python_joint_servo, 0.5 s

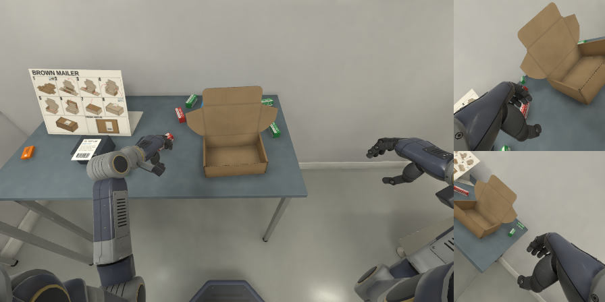R joints 64 31 -8 116 59 -107 -32, 394 -393 286, 30 8 -95, 92 25 31, 54, tips 15 12 124, 21 82 125, 4 81 125, -12 82 122, -28 84 109. L joints 22 13 -10 106 25 -67 -24, 535 218 155, 30 -8 -95, -92 24 -31, 53, tips 15 -13 124, 21 -81 125, 4 -81 126, -13 -82 121, -27 -84 109. Torso joints 633. Base. Head 0 50. Camera 106 -2 691, 64 0 -76, 0 -100 0
right.servo_j([1.126, 0.542, -0.142, 2.022, 1.035, -1.866, -0.564])
right.gripper.move(0.054)
right.move_thumb(0.015, 0.012, 0.124)
right.move_index(0.021, 0.082, 0.125)
right.move_middle(0.004, 0.081, 0.125)
right.move_ring(-0.012, 0.082, 0.122)
right.move_little(-0.028, 0.084, 0.109)
left.servo_j([0.381, 0.222, -0.175, 1.844, 0.439, -1.178, -0.426])
left.gripper.move(0.053)
left.move_thumb(0.015, -0.013, 0.124)
left.move_index(0.021, -0.081, 0.125)
left.move_middle(0.004, -0.081, 0.126)
left.move_ring(-0.013, -0.082, 0.121)
left.move_little(-0.027, -0.084, 0.109)
torso.move(0.633)
base.move(0.000, 0.000, 0.000)
head.move(0.001, 0.872)

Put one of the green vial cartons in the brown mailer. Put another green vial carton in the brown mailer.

right.servo_j([1.125, 0.540, -0.142, 2.021, 1.035, -1.864, -0.563])
right.move_index(0.021, 0.081, 0.125)
left.servo_j([0.380, 0.224, -0.175, 1.840, 0.439, -1.177, -0.425])
left.move_little(-0.027, -0.083, 0.109)
base.move(0.085, 0.020, 0.000)
